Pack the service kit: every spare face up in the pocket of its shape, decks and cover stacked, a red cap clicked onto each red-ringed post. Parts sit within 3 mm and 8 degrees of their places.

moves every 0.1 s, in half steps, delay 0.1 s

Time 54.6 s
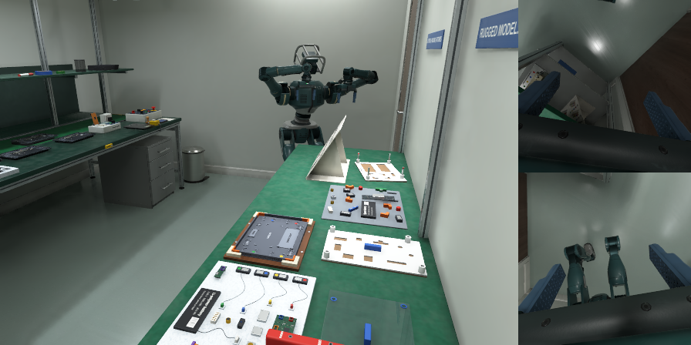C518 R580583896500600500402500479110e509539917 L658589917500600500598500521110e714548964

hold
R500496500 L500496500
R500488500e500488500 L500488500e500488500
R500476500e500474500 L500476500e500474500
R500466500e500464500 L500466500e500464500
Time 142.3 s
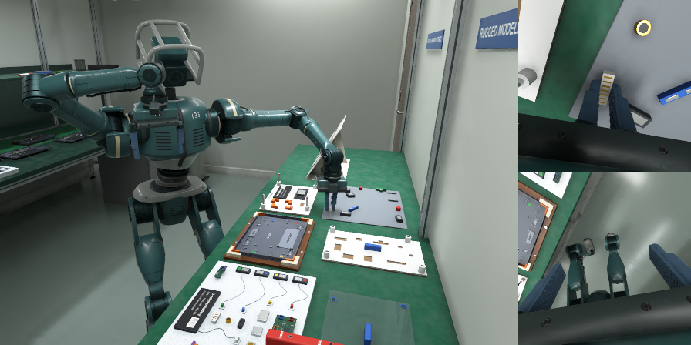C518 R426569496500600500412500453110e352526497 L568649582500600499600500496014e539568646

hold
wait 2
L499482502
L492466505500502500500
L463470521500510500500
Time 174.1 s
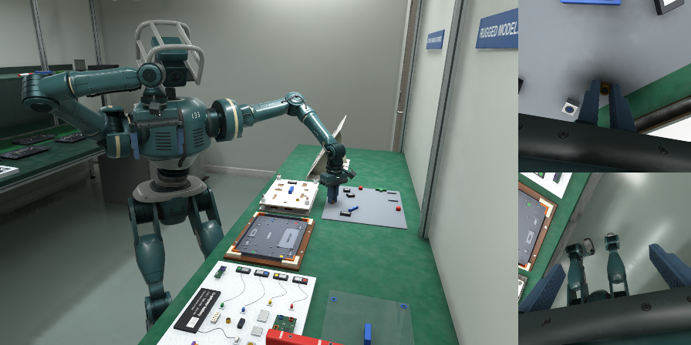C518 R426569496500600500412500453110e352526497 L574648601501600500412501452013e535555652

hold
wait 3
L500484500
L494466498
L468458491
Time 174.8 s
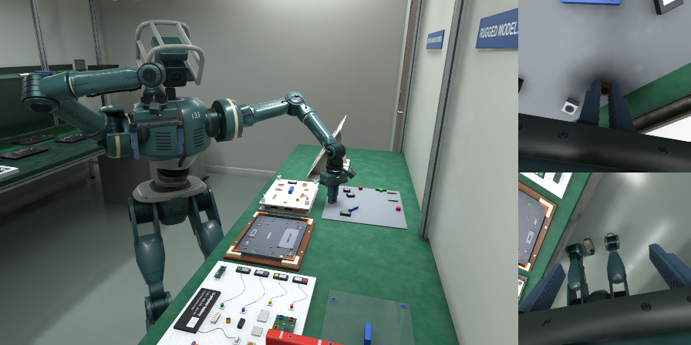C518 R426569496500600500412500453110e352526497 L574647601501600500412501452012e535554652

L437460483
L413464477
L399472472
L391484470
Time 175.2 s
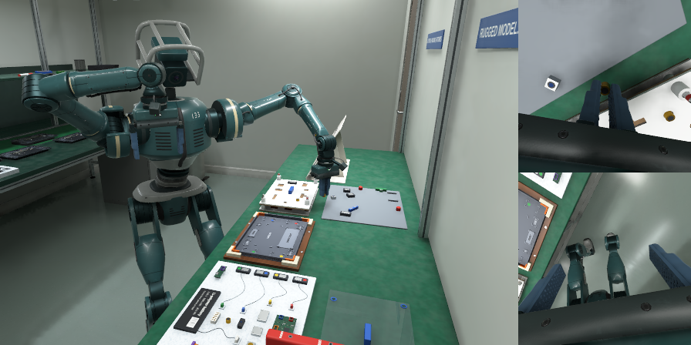C518 R426569496500600500412500453110e352526497 L562638597502600500412502452012e532545654

L390494472
L396500473
L405502477
L422502481
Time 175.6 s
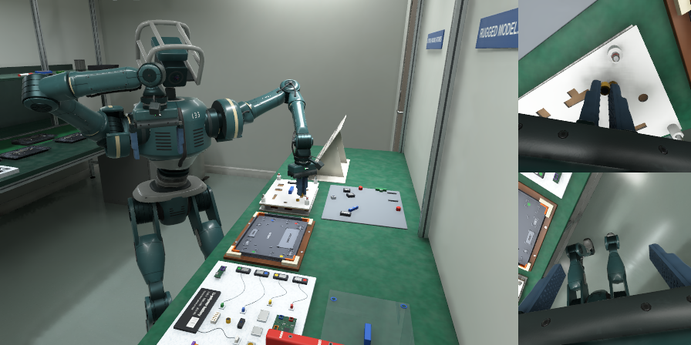C518 R426569496500600500412500453110e352526497 L538636591502600501412502452012e531542654

L439504484499500502500
L466512490
L486520496
L496514500
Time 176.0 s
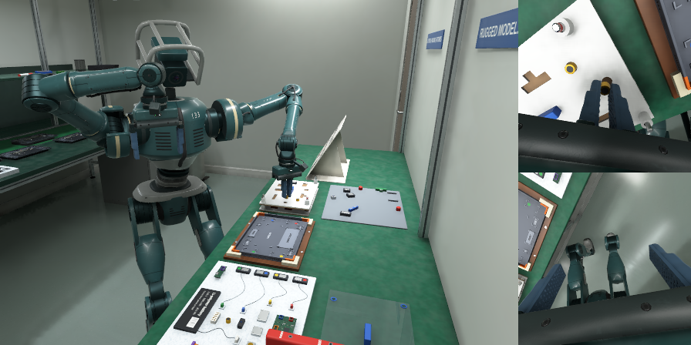C518 R426569496500600500412500453110e352526497 L525637587501600500412501452012e533547652

hold
L500500500
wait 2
L500504500
L500508500
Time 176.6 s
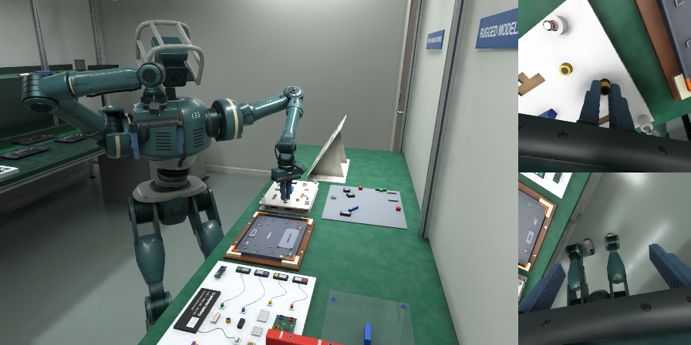C518 R426569496500600500412500453110e352526497 L524639587501600500412501452012e534548652

L502510501
L502510501
L500510500
L500508500
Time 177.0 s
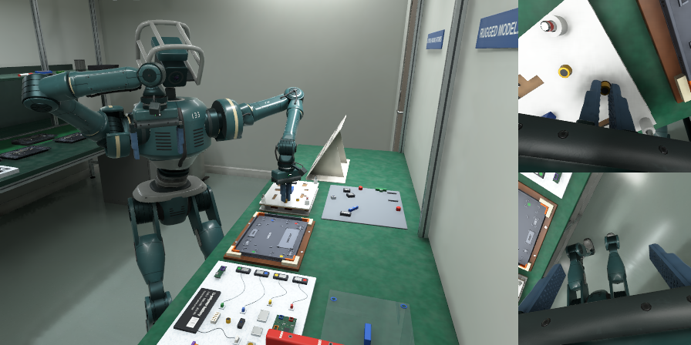C518 R426569496500600500412500453110e352526497 L525641587501600500412501452012e535549651

L500506500
hold
hold
L500502500501500503510
hold
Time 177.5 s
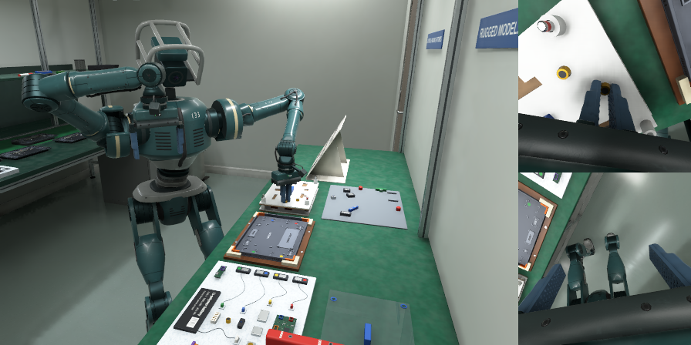C518 R426569496500600500412500453110e352526497 L525642587501600500412501452012e535550651

L500502500500500500500
hold
L500496500
L500478500
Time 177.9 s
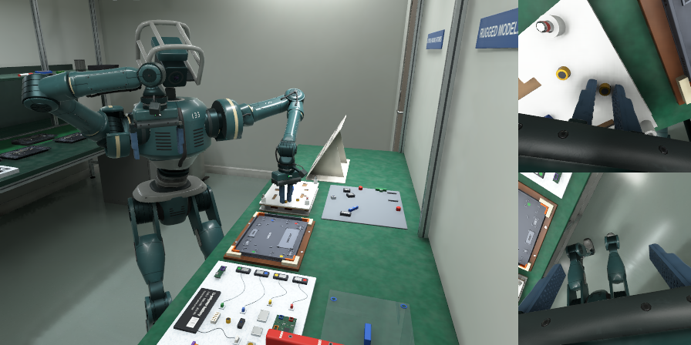C518 R426569496500600500412500453110e352526497 L525642587500600501412501452022e535551651

L506458499500498500500
L534450491500488500500
L569456482500474500510e495498508
L600474474500460500500
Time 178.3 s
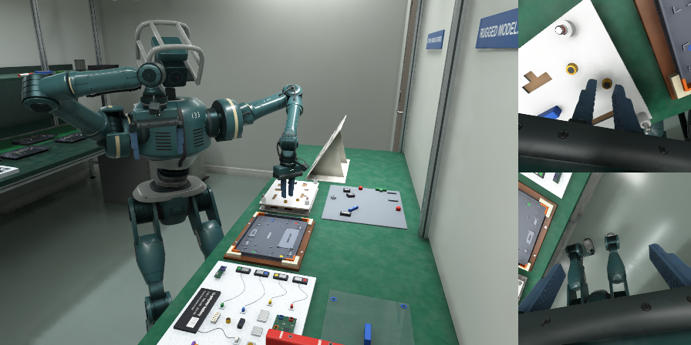C518 R426569496500600500412500453110e352526497 L528635587500600500414501448022e533546652

L621494468500452500500
L629508467500450500500
L629516467501452498500
L619528470499460497500
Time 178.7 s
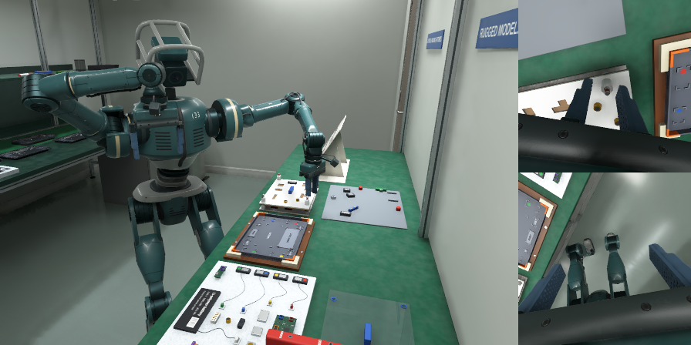C518 R426569496500600500412500453110e352526497 L552632580500600500436500423032e537556650

L610538474499466497500
L591542478501474498500
L569540482501482498500
L543536489
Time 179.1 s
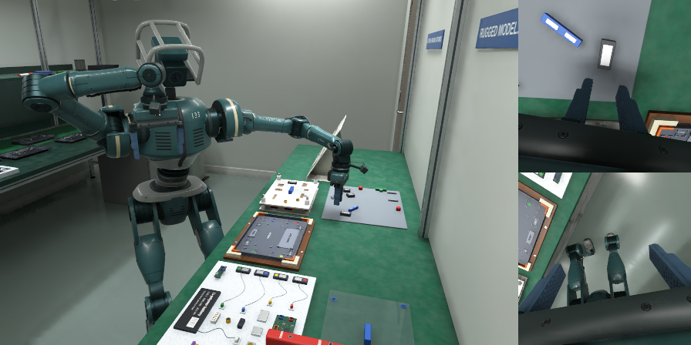C518 R426569496500600500412500453110e352526497 L576638575499600500458499409032e540581640

L520528494500496496500
L508516498
L503506499501500498500
hold
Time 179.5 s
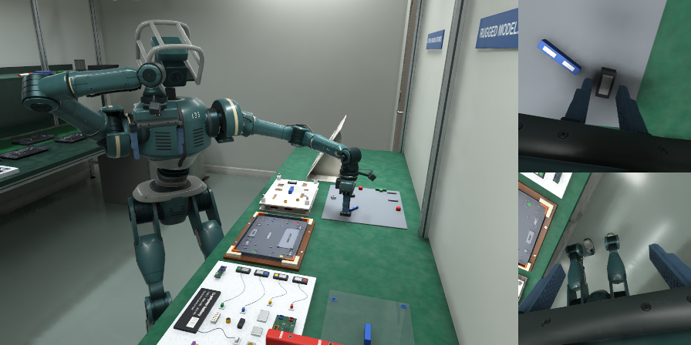C518 R426569496500600500412500453110e352526497 L582644573500600500463500407032e540587636

hold
L498504499
L498508499500502500500
L498510499
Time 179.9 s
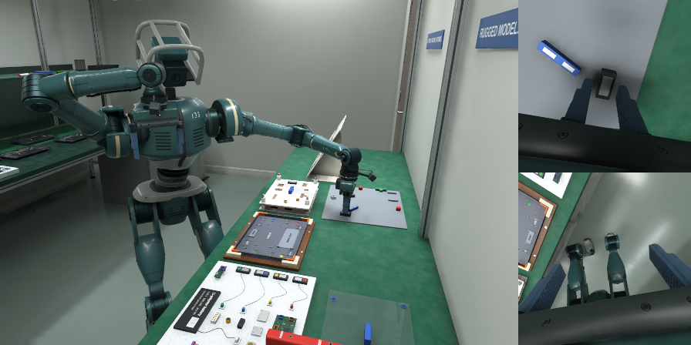C518 R426569496500600500412500453110e352526497 L582645573500600500462500407032e540587635

L500512500
L500512500
L498510499
hold
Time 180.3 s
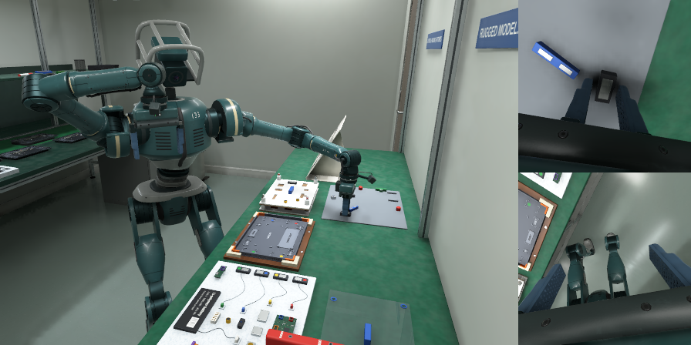C518 R426569496500600500412500453110e352526497 L582647573500600500462500408032e540588635

L500502500
L500500500500500500468
L500500500
hold
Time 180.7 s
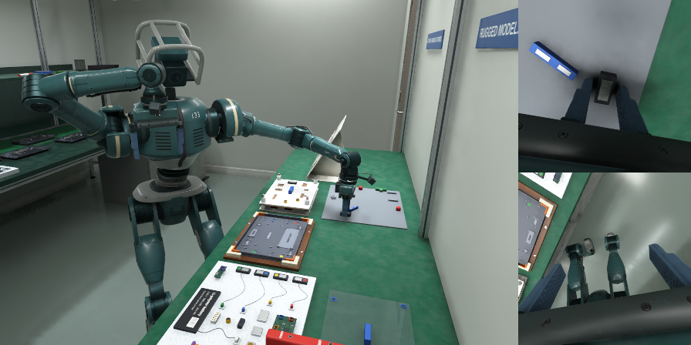C518 R426569496500600500412500453110e352526497 L582648573500600500462500408029e540588635

hold
L500502500
hold
hold
L499482502
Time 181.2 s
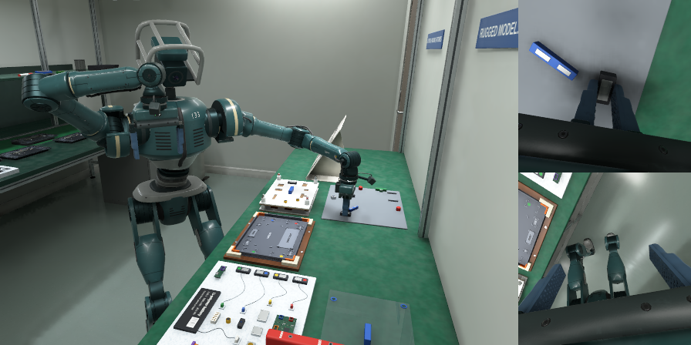C518 R426569496500600500412500453110e352526497 L582648573500600500462500408019e540588635

L496464509500506500500
L484464540500526500500
L469478570500546500500
L457482584499560502500
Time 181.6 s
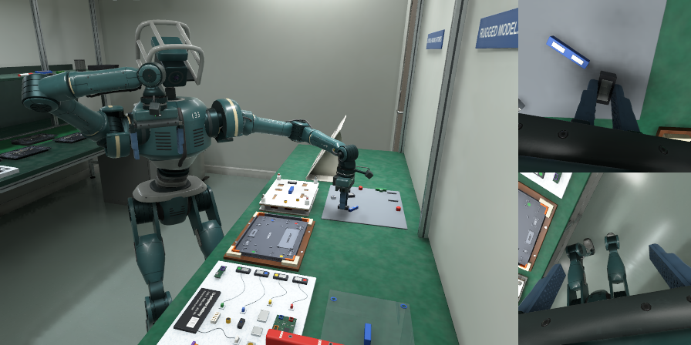C518 R426569496500600500412500453110e352526497 L579642579501600500449501414019e540582640

L452484588499566502500e474338547
L450486596499574502500e461356534
L448488607499584502500
L447490611502584501500
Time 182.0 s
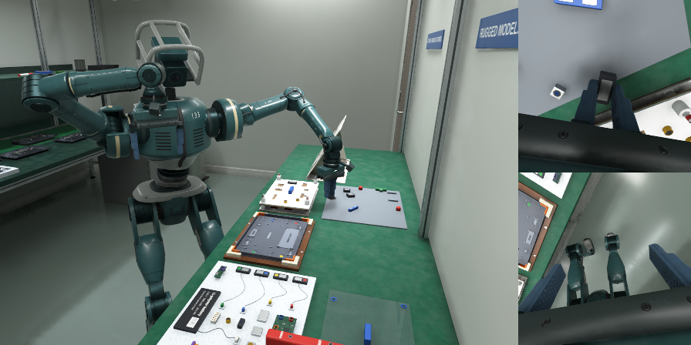C518 R426569496500600500412500453110e352526497 L568639599501600500413501451019e534549652

L445490614502582501500
L449490608499570502500
L453492598499558502500
L458494587502546501500
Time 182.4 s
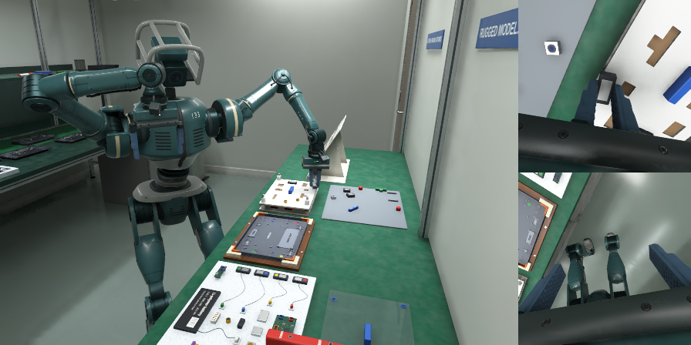C518 R426569496500600500412500453110e352526497 L557637623501600499400501506019e521531659

L466494571502534501500
L477502547500522500500
L489516524500510500500
L496518509
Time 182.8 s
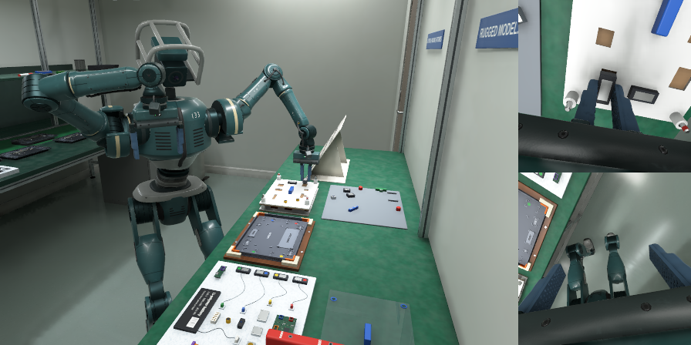C518 R426569496500600500412500453110e352526497 L550637637501600499404501528019e511525665

hold
L500502500
hold
hold
L501502498
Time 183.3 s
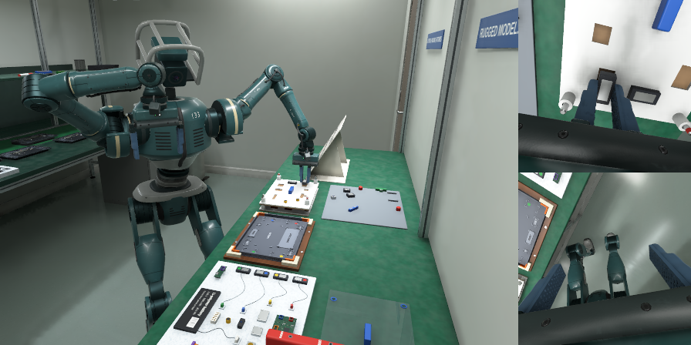C518 R426569496500600500412500453110e352526497 L549639637500600499404501529019e512526665

L501504498
L502508501501500498500
L502510501
L498510499
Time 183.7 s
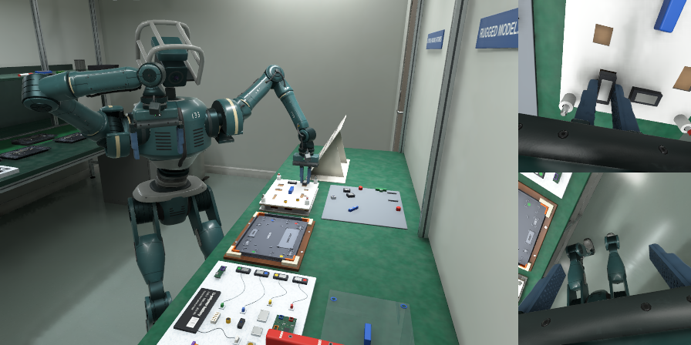C518 R426569496500600500412500453110e352526497 L550640637501600500404501529019e513527665

L500510500
L500506500
Le500506504
hold
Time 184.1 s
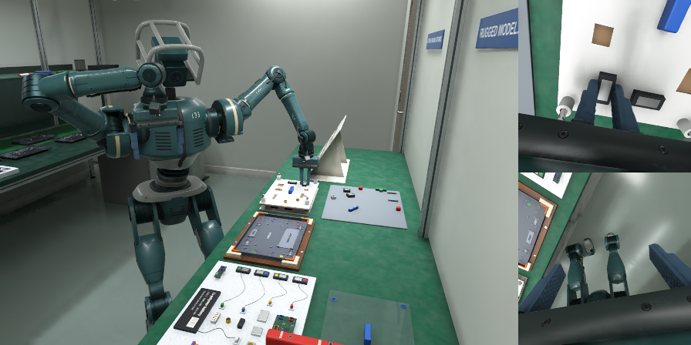C518 R426569496500600500412500453110e352526497 L550642637501600500404501529019e514528664

hold
L500502500500500500510
L500502500500500500509
hold
